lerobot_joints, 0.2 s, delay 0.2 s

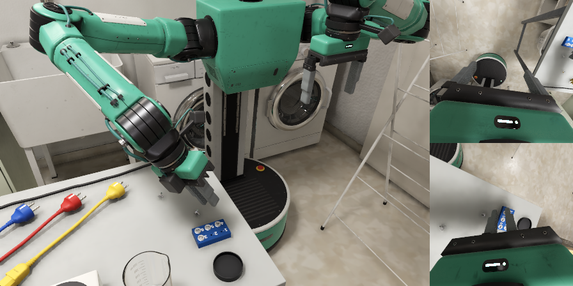R joints -53 117 42 93 132 -59 66, 613 -394 66, 16 47 -87, 79 46 40, 17. L joints 103 2 -75 75 -81 108 -104, 571 -91 227, 0 0 -100, 0 -100 0, 110. Torso joints 519. Camera 1022 -559 507, -75 33 -57, 40 92 0
{"right_j1.pos": -52.6, "right_j2.pos": 116.7, "right_j3.pos": 42.2, "right_j4.pos": 93.0, "right_j5.pos": 132.0, "right_j6.pos": -58.6, "right_j7.pos": 66.4, "right_grip.pos": 16, "left_j1.pos": 102.8, "left_j2.pos": 2.3, "left_j3.pos": -75.5, "left_j4.pos": 74.8, "left_j5.pos": -81.2, "left_j6.pos": 107.6, "left_j7.pos": -104.4, "left_grip.pos": 100, "t1.pos": 518.7}

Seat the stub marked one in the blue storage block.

{"right_j1.pos": -53.0, "right_j2.pos": 117.5, "right_j3.pos": 43.5, "right_j4.pos": 93.2, "right_j5.pos": 127.4, "right_j6.pos": -63.8, "right_j7.pos": 46.5, "right_grip.pos": 16, "left_j1.pos": 102.9, "left_j2.pos": 2.3, "left_j3.pos": -75.4, "left_j4.pos": 74.8, "left_j5.pos": -81.2, "left_j6.pos": 107.6, "left_j7.pos": -104.4, "left_grip.pos": 100, "t1.pos": 518.6}
